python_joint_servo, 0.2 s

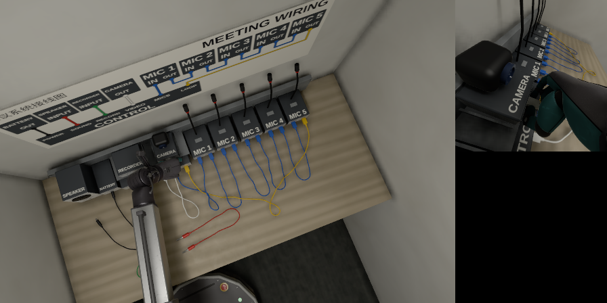R joints 11 80 279 -31 -68 106, 842 -231 83, 32 9 -94, -19 -97 -15, 0, tips 14 34 104, 19 63 104, 7 31 75, -8 29 71, -16 29 62. Torso joints 699. Base. Camera 560 -367 1404, 17 -7 -98, -42 -91 0
arm.servo_j([0.184, 1.393, 0.279, -0.547, -1.180, 1.855])
arm.gripper.move(0.000)
arm.move_thumb(0.014, 0.034, 0.104)
arm.move_index(0.019, 0.063, 0.104)
arm.move_middle(0.007, 0.031, 0.075)
arm.move_ring(-0.008, 0.029, 0.071)
arm.move_little(-0.016, 0.029, 0.062)
torso.move(0.699)
base.move(0.000, 0.000, 0.000)

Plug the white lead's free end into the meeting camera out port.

arm.servo_j([0.186, 1.399, 0.277, -0.546, -1.186, 1.848])
arm.gripper.move(0.005)
arm.move_thumb(0.014, 0.027, 0.104)
arm.move_index(0.018, 0.068, 0.105)
arm.move_middle(0.007, 0.032, 0.077)
arm.move_ring(-0.008, 0.029, 0.072)
arm.move_little(-0.016, 0.030, 0.064)
